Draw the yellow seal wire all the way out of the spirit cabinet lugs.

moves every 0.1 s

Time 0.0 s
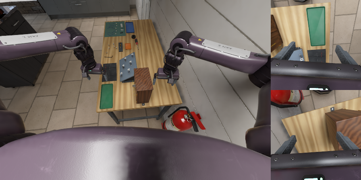C560 R546636336500600500400500506110e602554291 L437637346500600500400500506110e393540292

R501499499 L501499499
B499502497
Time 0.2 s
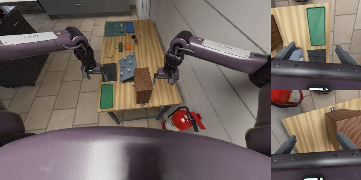C560 R546636337500600500400500506110e601554291 L437636347500600500400500506110e393540292

L500499498 B497509491
B494517481
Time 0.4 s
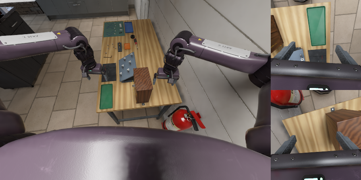C561 R545636336500600500400500506110e600554292 L436636346500600500400500506110e392540291

R497499497 B491526472
B489534464
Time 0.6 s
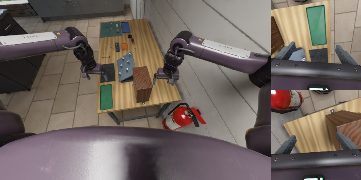C561 R545636336500600500400500506110e601554293 L436636346500600500400500506110e392540291

B487541456
B486546449
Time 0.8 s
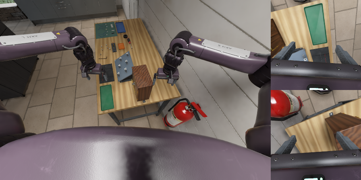C560 R545636336500600500400500506110e602554294 L436636346500600500400500506110e393540291

B484551444
B483555440
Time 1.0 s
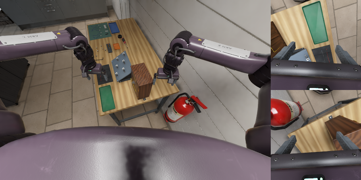C560 R546636336500600500400500506110e602554295 L436636346500600500400500506110e394540291

B483557437
B483558436
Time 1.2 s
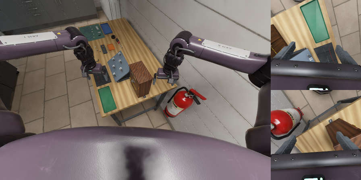C560 R546636337500600500400500506110e602554295 L436636347500600500400500506110e394540291

B483559436
B483558438
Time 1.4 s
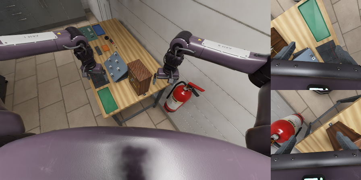C560 R546636337500600500400500506110e603554295 L436636347500600500400500506110e395540291

B483555440
B484551444
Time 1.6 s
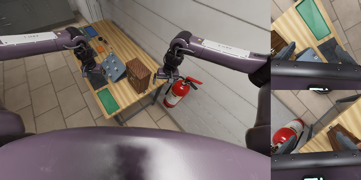C560 R546636337500600500400500506110e603554295 L437637347500600500400500506110e395540292

B486545450
B488539457
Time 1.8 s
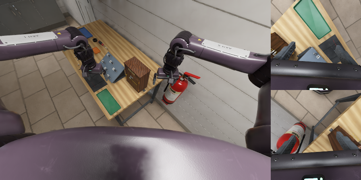C560 R546636337501600500400501506110e603554294 L437637347500600500400500506110e395540292

B490532465
B492525472
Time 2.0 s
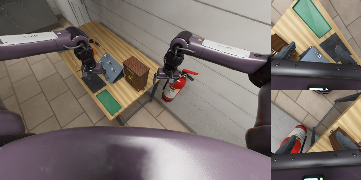C560 R546636337500600500400500506110e603554293 L437637347500600500400500506110e395540292

B494517481
B497509491
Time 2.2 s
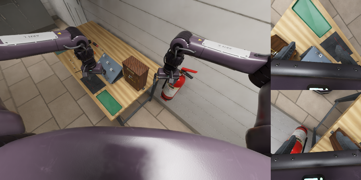C560 R546636337500600500400500506110e603554292 L437637347500600500400500506110e395540293

hold
L502499499
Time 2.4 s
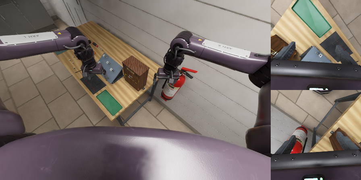C560 R546636337500600500400500506110e602554291 L437637347500600500400500506110e394540293

hold
hold
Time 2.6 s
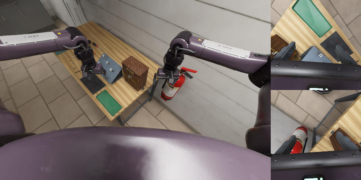C560 R546636336500600500400500506110e601554291 L436637346500600500400500506110e393540292

hold
hold
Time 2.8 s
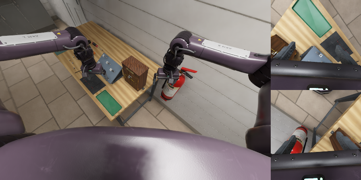C560 R546636336500600500400500506110e601554291 L436637346500600500400500506110e393540292

hold
hold
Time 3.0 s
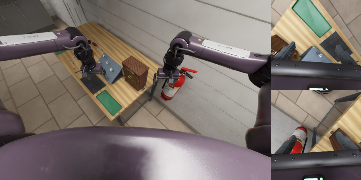C560 R546636336500600500400500506110e602554291 L437637346500600500400500506110e393540292

hold
hold
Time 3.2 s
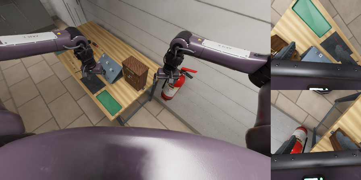C560 R546636336500600500400500506110e601554291 L437637346500600500400500506110e393540292

R501503498e498505502 L501503498e503505503
R500510498e498511502 L500510498e503511503
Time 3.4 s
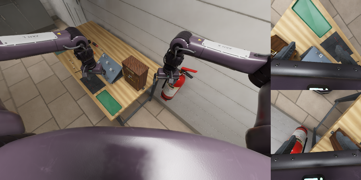C560 R546636336500600500400500506110e601553291 L437637346500600500400500506110e393539292

R500516499e498517502 L500516499e503517503
R500521499e498521502 L500520499e503522503
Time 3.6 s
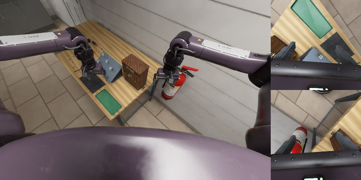C560 R546636337500600500400500506110e601552291 L437637347500600500400500506110e393539293

R501526499e498524501 L500525499e503525503
R501526499e498525501 L500526499e503525503
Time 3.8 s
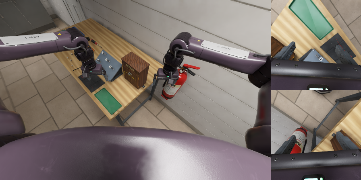C560 R546637336500600500400500506110e601553291 L436638346500600500400500506110e393539293

R500523499e498524501 L501523498e503523503
R500520499e498522502 L501520498e503522503
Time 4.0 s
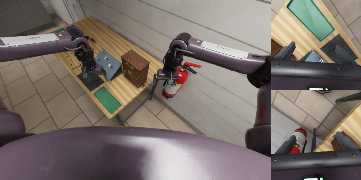C560 R546638336500600500400500506110e601553291 L437638346500600500400500506110e393540293

R500519498e498521501 L500519499e502521502
R500518498e498520501 L500518499e503520503
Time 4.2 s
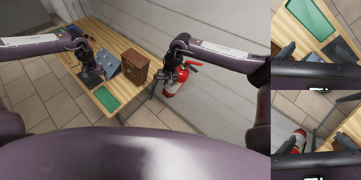C560 R546638336500600500400500506110e601554291 L436638346500600500400500506110e393540293

R501516499e498517501 L501516499e503518503
R501515499e498515502 L501514499e503516502
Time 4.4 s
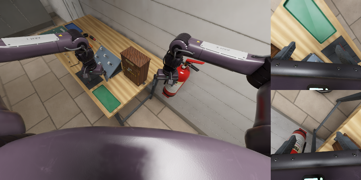C560 R546638337500600500400500506110e601554291 L437639347500600500400500506110e393541293

R501517499e498518502 L500517498e503518502
R500520499e498522501 L500520498e502522502
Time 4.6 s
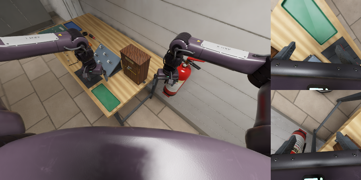C560 R546637337500600500400500506110e601553292 L436638346500600500400500506110e393539293

R500518499e498520501 L500518499e502520502
R500514499e498517501 L500513499e503517502
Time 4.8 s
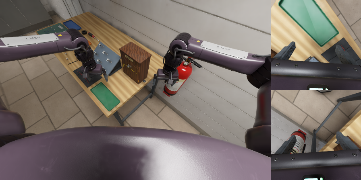C560 R546637337500600500400500506110e601553291 L436638346500600500400500506110e393540293

R501508499e499512501 L501507499e502512502
R501502498e499505501 Le502506502
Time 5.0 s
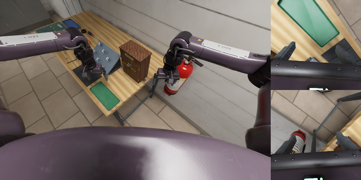C560 R546636337500600500400500506110e601554291 L437637346500600500400500506110e393540292

hold
hold
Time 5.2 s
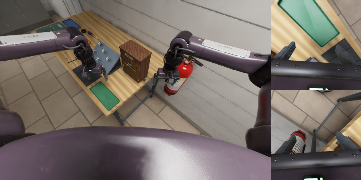C560 R546636337500600500400500506110e601554291 L436636346500600500400500506110e393540293

hold
hold
L503499501502502498460
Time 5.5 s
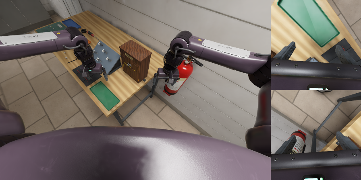C560 R546636337500600500400500506110e601554291 L436636347500600500400500506110e393540293

L507498504505504496460
L510497507508506493460
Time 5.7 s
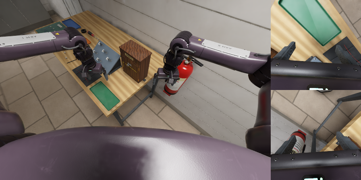C560 R546636336500600500400500506110e601554291 L438636348503600503400503509108e392541291

L513496510510509491460
L514495511511510490460
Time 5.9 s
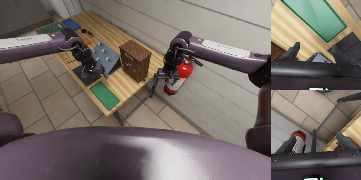C560 R546636337500600500400500506110e601554291 L441635350510599510402509516079e389542289

L515494511512509490460
L515494511513509491470
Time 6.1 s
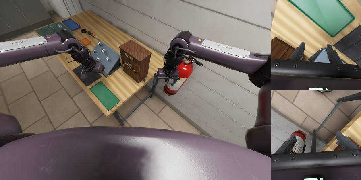C560 R546636337500600500400500506110e601554291 L444634353519597518404514525052e386543285

L514494511514509492500
L514494511514508492500
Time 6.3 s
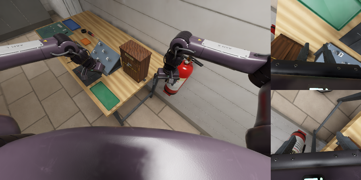C560 R546636337500600500400500506110e601554291 L447633356526593526407517533036e384544282

L515494511513508492500
L515494511514508492500
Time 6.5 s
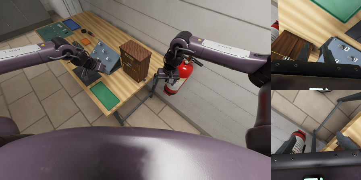C560 R546636337500600500400500506110e601554292 L450632359534588533411519540036e382546280

L514493511515508492500
L514493511515508493500e496504494
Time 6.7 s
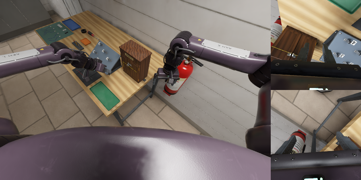C560 R546636337500600500400500506110e601554292 L453631361541581541415519548036e380548277

L514493510515508494500
L514492510515507494500
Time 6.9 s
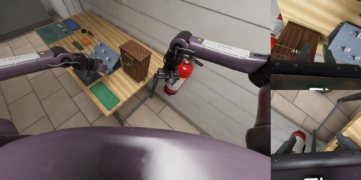C560 R546636337500600500400500506110e602554292 L456629364548574547419517556036e379548276

L514492510516506494500
L514493510516506494500
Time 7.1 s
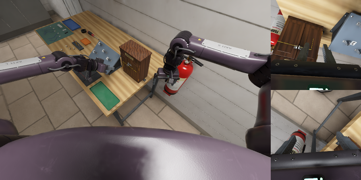C560 R546636337500600500400500506110e601554292 L460628366553566553422514561036e379550275

L513493510516506494500
L513492510516505494500
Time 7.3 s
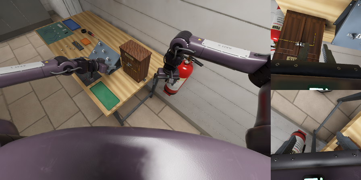C560 R546636337500600500400500506110e601554292 L462626369559557558426509566036e379552275

L513492509516504495500
L510494506513503497500
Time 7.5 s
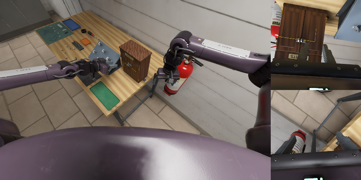C560 R546636337500600500400500506110e602554292 L465625371563547562428504570036e380554276

L506495504508502498500
L503497501504501499500
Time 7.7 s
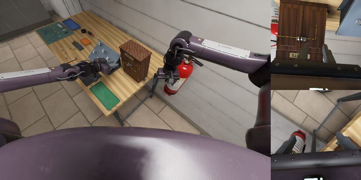C560 R546636337500600500400500506110e601554292 L466624373564542564429500571036e380556277

hold
hold
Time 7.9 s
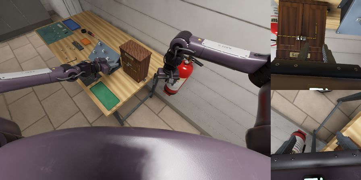C560 R546636337500600500400500506110e601554292 L467624373565541564430500571036e380556277

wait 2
L501499499
L502499498
